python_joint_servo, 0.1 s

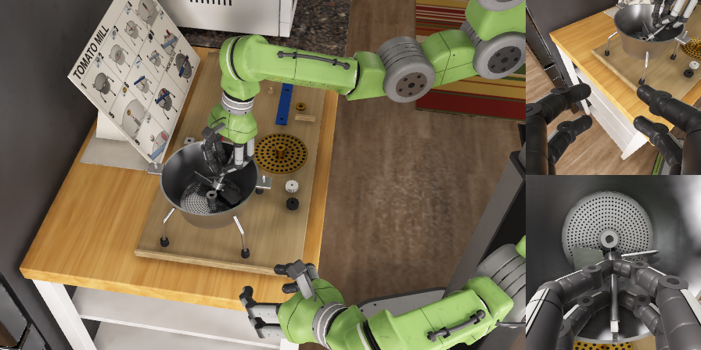R joints 1 -16 80 44 46 -118 85, 559 -180 132, 22 10 -97, 70 -71 8, 0, tips 18 -5 145, 18 5 145, -18 10 146, -18 -10 146. L joints 23 -11 52 80 103 -129 74, 535 167 222, 38 -72 -58, -88 -47 0, 44, tips 18 30 146, 18 -30 146, -18 -30 146, -18 30 146. Torso joints 838. Base. Camera 629 595 1003, -12 -64 -76, -98 19 0
right.servo_j([0.021, -0.273, 1.397, 0.775, 0.808, -2.066, 1.479])
right.gripper.move(0.000)
right.move_thumb(0.018, -0.005, 0.145)
right.move_index(0.018, 0.005, 0.145)
right.move_middle(-0.018, 0.010, 0.146)
right.move_ring(-0.018, -0.010, 0.146)
left.servo_j([0.401, -0.192, 0.901, 1.389, 1.804, -2.258, 1.293])
left.gripper.move(0.044)
left.move_thumb(0.018, 0.030, 0.146)
left.move_index(0.018, -0.030, 0.146)
left.move_middle(-0.018, -0.030, 0.146)
left.move_ring(-0.018, 0.030, 0.146)
torso.move(0.838)
base.move(0.000, 0.000, 0.000)

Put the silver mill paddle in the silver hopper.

right.servo_j([-0.008, -0.211, 1.399, 0.713, 0.800, -2.127, 1.505])
right.move_thumb(0.018, 0.008, 0.139)
right.move_index(0.018, -0.014, 0.135)
right.move_middle(-0.018, -0.013, 0.134)
right.move_ring(-0.018, 0.014, 0.134)
left.gripper.move(0.045)
left.move_thumb(0.018, 0.031, 0.146)
left.move_index(0.018, -0.030, 0.147)
left.move_middle(-0.018, -0.030, 0.147)
left.move_ring(-0.018, 0.030, 0.147)
